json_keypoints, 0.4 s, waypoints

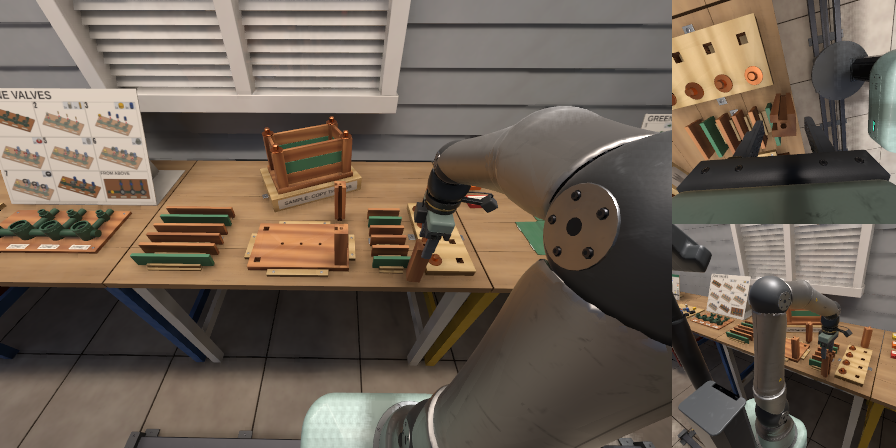R 414 -64 983, 0 0 -100, -99 15 0, 58. Base. Camera 14 151 1446, 71 1 -71, 1 -100 0
{"arm": {"points": [414.4, -64.1, 1102.6, 452.7, -70.3, 982.6, 375.9, -58.3, 982.6]}, "base": [0.0, 0.0, 0.000]}

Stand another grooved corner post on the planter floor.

{"arm": {"points": [414.8, -64.0, 1070.2, 453.0, -70.7, 950.2, 376.4, -57.7, 950.2]}}
